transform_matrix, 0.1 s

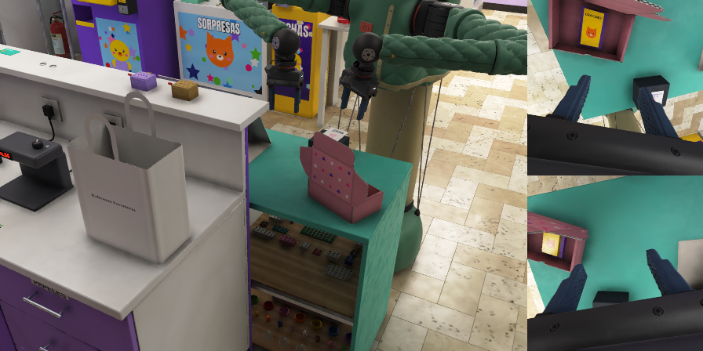R 770 60 283, 18 14 -97, 34 -94 -7, 76. L 701 278 318, -2 -17 -98, -14 -97 17, 60. Base. Camera 1961 1089 996, -62 -58 -53, -68 73 0
right matrix: 0.925 0.337 0.176 0.770 0.316 -0.939 0.138 0.060 0.212 -0.072 -0.975 0.283; gripper: 0.076
left matrix: 0.990 -0.142 -0.025 0.701 -0.144 -0.974 -0.173 0.278 0.000 0.175 -0.985 0.318; gripper: 0.060
base: 0.000 0.000 0.000

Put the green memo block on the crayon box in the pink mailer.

right matrix: 0.925 0.337 0.176 0.771 0.316 -0.939 0.138 0.059 0.212 -0.072 -0.975 0.282
left matrix: 0.990 -0.141 -0.026 0.702 -0.144 -0.974 -0.174 0.277 0.000 0.176 -0.984 0.318
base: 0.022 -0.051 0.002
